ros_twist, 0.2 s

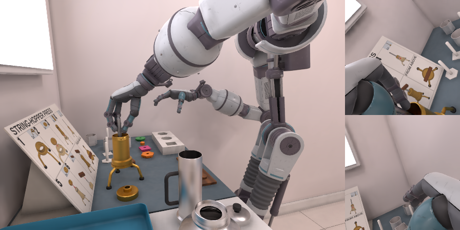R 473 -79 1029, 38 76 -52, 92 -25 30, 119, tips 21 -14 152, 30 130 154, 6 130 155. L 557 351 1018, 18 21 -96, -97 19 -14, 7, tips 22 -42 153, 30 -69 155, 5 -69 155. Base. Camera 261 1010 1192, 16 -97 -19, -99 -17 -1

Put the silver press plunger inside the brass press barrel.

right_twist: {linear: {x: 0.000, y: 0.000, z: 0.000}, angular: {x: 0.00, y: 0.00, z: 0.00}}
right_gripper: {position: 0.119}
right_thumb: {thumb_x: 0.000, thumb_y: 0.000, thumb_z: 0.000}
right_index: {index_x: 0.000, index_y: 0.000, index_z: 0.000}
right_middle: {middle_x: 0.000, middle_y: 0.000, middle_z: 0.000}
left_twist: {linear: {x: 0.001, y: -0.001, z: 0.112}, angular: {x: 0.00, y: 0.00, z: 0.00}}
left_gripper: {position: 0.023}
left_thumb: {thumb_x: 0.000, thumb_y: 0.043, thumb_z: 0.001}
left_index: {index_x: -0.005, index_y: -0.052, index_z: -0.002}
left_middle: {middle_x: 0.000, middle_y: -0.049, middle_z: -0.003}
cmd_vel: {linear: {x: 0.000, y: 0.000}, angular: {z: 0.00}}
